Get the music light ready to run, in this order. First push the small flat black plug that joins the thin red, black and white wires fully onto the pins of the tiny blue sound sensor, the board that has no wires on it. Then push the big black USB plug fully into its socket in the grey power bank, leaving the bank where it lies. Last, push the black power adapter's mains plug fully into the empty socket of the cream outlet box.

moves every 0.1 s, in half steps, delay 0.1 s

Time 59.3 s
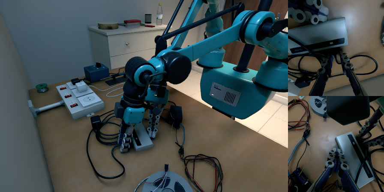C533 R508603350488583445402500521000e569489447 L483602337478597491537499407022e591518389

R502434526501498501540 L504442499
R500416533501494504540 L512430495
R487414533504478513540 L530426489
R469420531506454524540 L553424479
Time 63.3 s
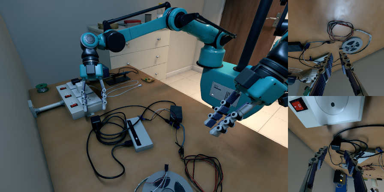C533 R452590369513580442596505528054e537522456 L546570324450587497506500400022e640468397

R507532475502486509500
R507530478501492504500
R508528482
R505518488
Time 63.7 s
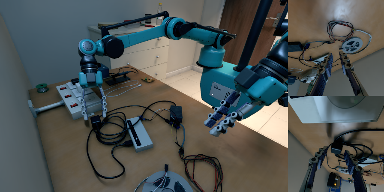C533 R453596364514581444593508535054e536530453 L546569324450587497506500400022e640468397

hold
hold
hold
R503496503500500500460
R503496503500500500460
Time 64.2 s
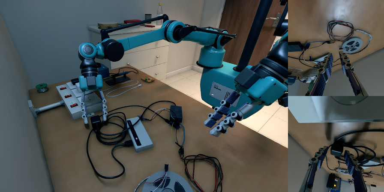C533 R453597363514581444593508535054e536532453 L546569324450587497506500400022e640468397

R503496503500500500460
R501496501500500500460
R501496501500500500490
R503496500500502500490
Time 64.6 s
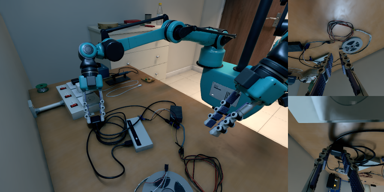C533 R453597363515581444593507535035e536532453 L546569324450587497506500400022e640468397

R504496502500502500490
hold
hold
hold
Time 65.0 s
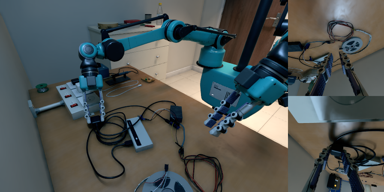C533 R453597363514581444594507534035e536531453 L546570324450587497506500400022e640468397

hold
R501496501
hold
hold
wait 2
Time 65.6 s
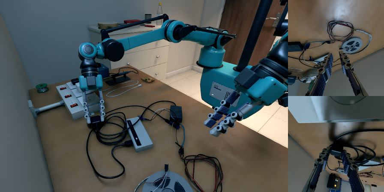C533 R453597363514581444594507534035e536532453 L546570324450587497506500400022e640468397

hold
R503496503
hold
hold
R503496503
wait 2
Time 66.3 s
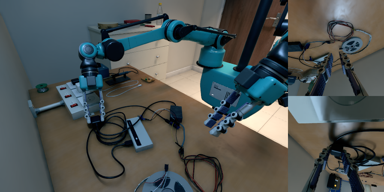C533 R453597364514581444594507534035e536531453 L546570324450587497506500400022e640468397

R504472504
R504450507499502501500
R501432516499512501500
R495428524500522500500
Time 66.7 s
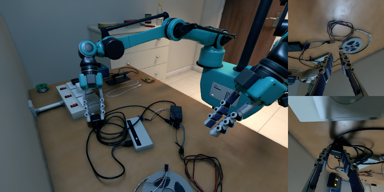C533 R453592364514581444594508534035e537525454 L546570324450587497506500400022e640468397

R487432533500534500500
R483438537500540500500
R481450541500544500500
R484462542503546500500
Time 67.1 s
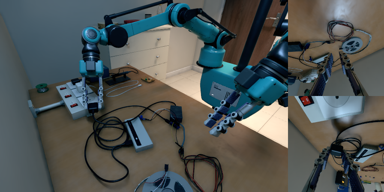C533 R451582369502581442599508515035e542508458 L546570324450587497506500400022e640468397

R485476540504546499500
R487486536506546497500
R487492536504546499500
R488496535504546499500
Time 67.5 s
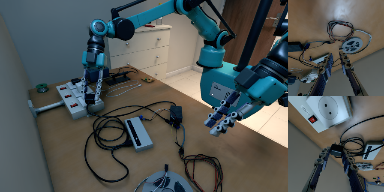C533 R448578376488583445599507488035e547498461 L546570324450587497506500400022e640468397

R490498536503548500500
R490498536501548501500
R488496538500546503500
R487496539497546503500
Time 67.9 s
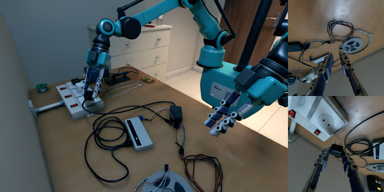C533 R446579382473583452592507461035e552492463 L546570324450587497506500400022e640468397

R487496539496546504500
R487496539494546505500
R488496538493544507500
R488496538490544507500
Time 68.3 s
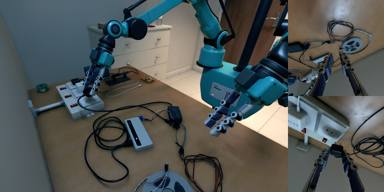C533 R443579388459581459578507438035e555488464 L546570324450587497506500400022e640468397

R488500538488542508500
R487502536488536508500
R487512530491526505500
R487520525496516504500
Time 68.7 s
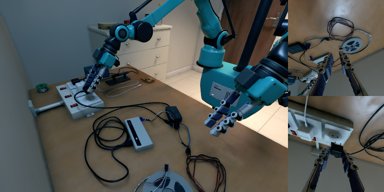C533 R441579395447577464561506421035e557486465 L546569324450587497506500400022e640468397

R491520517
hold
hold
hold
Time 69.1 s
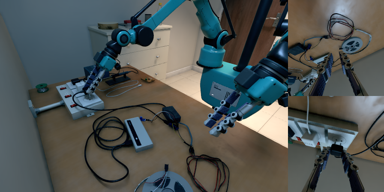C533 R439583397444576466557505418035e556487465 L546570324450587497506500400022e640468397

hold
R501504499499502501500
R502510496
R500514494499504501500
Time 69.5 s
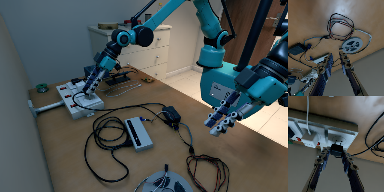C533 R439584397444575466557505418035e555487464 L546569324450587497506500400022e640468397

R502512496
R501510499
R503508500
hold
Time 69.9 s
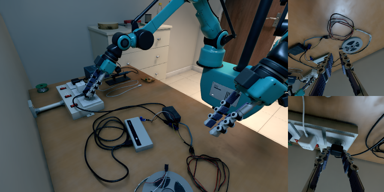C533 R439586396443575467555505417035e555489463 L546569324450587497506500400022e640468397

R501502501
hold
hold
R501502501
R501508501
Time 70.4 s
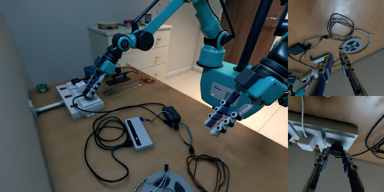C533 R439587396443575466556505417035e554489463 L546569324450587497506500400022e640468397

R501514501
R501516501
R501520501
R501522501
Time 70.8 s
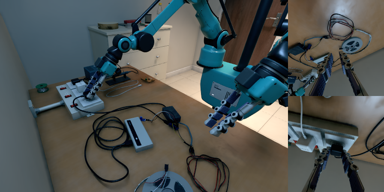C533 R439588396443574466557506418035e554490463 L547569324450587497506500400022e640468397

R500526500
R500530500
R499536501
R499540501
